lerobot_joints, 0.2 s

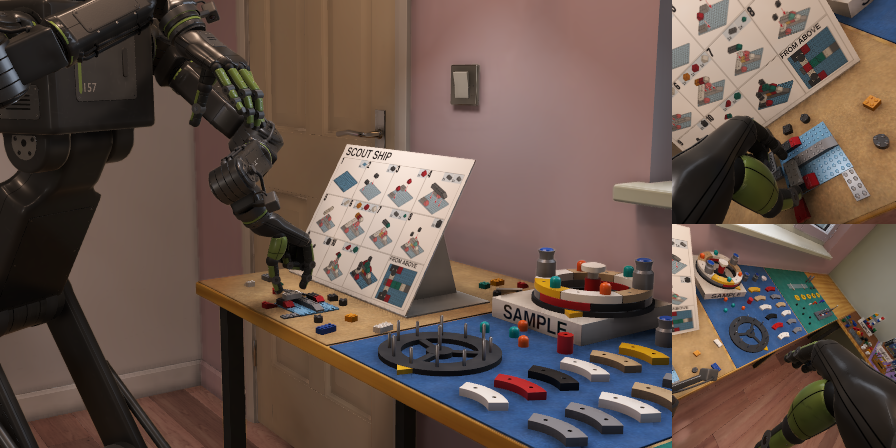R joints 75 43 -57 117 -125 99 -120, 492 -166 347, 0 0 -100, 100 0 0, 96, tips 15 -12 123, 21 106 124, 4 106 125, -13 107 122, -28 104 102. L joints 51 3 -80 73 22 -108 127, 479 41 41, 1 1 -100, -46 -89 -1, 22, tips 14 -21 125, 15 -72 125, 6 -44 68, -10 -42 59, -22 -41 54. Torso joints 469. Base. Camera 1265 -1253 416, -47 87 -17, 88 47 -1
{"right_j1.pos": 74.6, "right_j2.pos": 43.0, "right_j3.pos": -56.8, "right_j4.pos": 116.9, "right_j5.pos": -125.3, "right_j6.pos": 99.0, "right_j7.pos": -120.1, "right_grip.pos": 100, "right_thumb_x.pos": 14.9, "right_thumb_y.pos": -12.0, "right_thumb_z.pos": 123.1, "right_index_x.pos": 21.1, "right_index_y.pos": 105.6, "right_index_z.pos": 124.2, "right_middle_x.pos": 3.9, "right_middle_y.pos": 106.3, "right_middle_z.pos": 125.3, "right_ring_x.pos": -12.5, "right_ring_y.pos": 106.7, "right_ring_z.pos": 121.6, "right_little_x.pos": -28.2, "right_little_y.pos": 104.3, "right_little_z.pos": 102.2, "left_j1.pos": 51.2, "left_j2.pos": 3.4, "left_j3.pos": -80.4, "left_j4.pos": 72.7, "left_j5.pos": 21.7, "left_j6.pos": -108.3, "left_j7.pos": 127.2, "left_grip.pos": 22, "left_thumb_x.pos": 14.4, "left_thumb_y.pos": -21.1, "left_thumb_z.pos": 124.6, "left_index_x.pos": 14.6, "left_index_y.pos": -71.6, "left_index_z.pos": 125.0, "left_middle_x.pos": 6.4, "left_middle_y.pos": -43.6, "left_middle_z.pos": 68.0, "left_ring_x.pos": -9.8, "left_ring_y.pos": -42.0, "left_ring_z.pos": 58.8, "left_little_x.pos": -21.9, "left_little_y.pos": -40.7, "left_little_z.pos": 53.7, "t1.pos": 468.8, "forward.pos": 0.0, "left.pos": 0.0, "turn_left.pos": 0.0}

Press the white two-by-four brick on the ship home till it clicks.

{"right_j1.pos": 74.6, "right_j2.pos": 43.1, "right_j3.pos": -56.8, "right_j4.pos": 116.9, "right_j5.pos": -125.2, "right_j6.pos": 98.9, "right_j7.pos": -120.1, "right_grip.pos": 100, "right_thumb_x.pos": 14.9, "right_thumb_y.pos": -12.0, "right_thumb_z.pos": 123.1, "right_index_x.pos": 21.1, "right_index_y.pos": 105.6, "right_index_z.pos": 124.3, "right_middle_x.pos": 3.9, "right_middle_y.pos": 106.3, "right_middle_z.pos": 125.3, "right_ring_x.pos": -12.6, "right_ring_y.pos": 106.7, "right_ring_z.pos": 121.6, "right_little_x.pos": -28.2, "right_little_y.pos": 104.3, "right_little_z.pos": 102.2, "left_j1.pos": 50.6, "left_j2.pos": 0.9, "left_j3.pos": -80.5, "left_j4.pos": 72.5, "left_j5.pos": 21.2, "left_j6.pos": -110.0, "left_j7.pos": 128.4, "left_grip.pos": 22, "left_thumb_x.pos": 14.1, "left_thumb_y.pos": -20.9, "left_thumb_z.pos": 124.6, "left_index_x.pos": 14.7, "left_index_y.pos": -71.6, "left_index_z.pos": 125.0, "left_middle_x.pos": 6.4, "left_middle_y.pos": -44.0, "left_middle_z.pos": 72.1, "left_ring_x.pos": -9.8, "left_ring_y.pos": -40.9, "left_ring_z.pos": 63.0, "left_little_x.pos": -21.4, "left_little_y.pos": -39.1, "left_little_z.pos": 56.7, "t1.pos": 468.8, "forward.pos": 0.2, "left.pos": 0.0, "turn_left.pos": 0.0}
